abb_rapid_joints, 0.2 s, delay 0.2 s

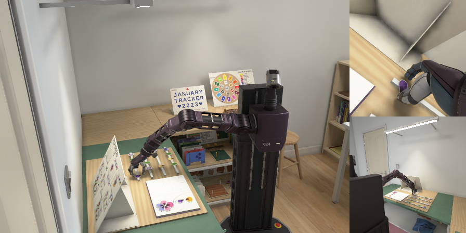R joints 144 67 93 77 -74 -34 -89, 63 -732 840, 6 -1 -100, 16 -99 2, 41, tips 13 13 104, 20 66 105, 6 66 105, -8 34 55, -18 33 50. Torso joints 593. Base. Camera 1602 -649 1819, -92 8 -39, 10 99 -3
MoveAbsJ [143.7,66.6,93.2,77.0,-74.2,-33.8,-89.4], vmax, fine, tool0;
g_MoveTo 40.7;
Set_thumb [12.7,12.7,104.2];
Set_index [19.7,65.9,105.3];
Set_middle [5.5,66.0,104.8];
Set_ring [-8.1,33.6,55.3];
Set_little [-17.9,32.8,49.9];
Set_torso [593.0];
Set_base [0.0,0.0,0.0];

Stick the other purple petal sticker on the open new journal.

MoveAbsJ [143.5,67.7,94.7,76.9,-71.7,-32.5,-92.1], vmax, fine, tool0;
g_MoveTo 41.0;
Set_thumb [12.8,12.5,104.2];
Set_index [19.7,66.2,105.2];
Set_middle [5.5,66.1,104.8];
Set_ring [-8.2,33.5,55.4];
Set_little [-17.2,33.0,49.8];
